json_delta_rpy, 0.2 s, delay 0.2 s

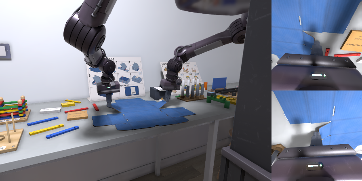R 525 -104 49, 21 7 -98, 0 100 7, 0. L 526 240 51, 21 -7 -97, 0 100 -7, 0. Base. Camera -315 375 302, 93 -31 -21, -32 -95 1

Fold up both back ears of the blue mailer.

{"right": {"position": {"x": 0.5, "y": 20.2, "z": 4.2}, "rotation": {"roll": 2.4, "pitch": 0.1, "yaw": 0.0}}, "left": {"position": {"x": 0.6, "y": -20.1, "z": 4.3}, "rotation": {"roll": -2.4, "pitch": 0.4, "yaw": 0.0}}}
